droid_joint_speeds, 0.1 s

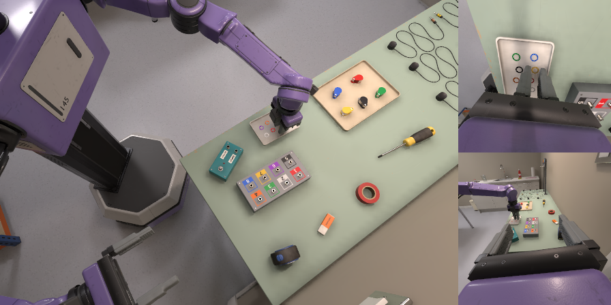R joints 137 130 50 127 117 53 -81, 443 -340 267, 71 70 -11, 71 -70 12, 94. L joints 82 5 80 34 67 92 37, 656 106 21, 0 0 -100, 57 -82 0, 18. Torso joints 732. Camera 580 -318 820, -8 35 -93, 98 19 -1

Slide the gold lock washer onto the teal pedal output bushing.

[0.00, 0.00, 0.00, 0.00, 0.00, 0.00, 0.00, 0.00, -0.04, -0.05, 0.00, -0.09, 0.01, -0.03, -0.02, 0.81, 0.000]
